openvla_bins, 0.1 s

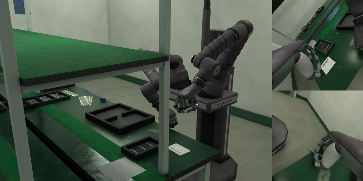R 178 216 1602, 2 96 29, 94 8 -32, 0, tips 17 31 122, 18 50 124, 7 38 66, -9 36 58, -23 35 52. L 237 112 1358, 0 97 24, 96 -7 26, 3, tips 17 -28 121, 17 -55 123, 7 -37 68, -9 -35 59, -22 -35 53. Camera 671, -2 -96 -29

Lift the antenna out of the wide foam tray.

128 129 128 128 128 128 0 128 127 128 127 129 128 128 128 128 128 128 128 128 128 128 128 128 128 128 128 128 1 128 128 128 128 128 128 128 128 128 128 128 128 128 128 128
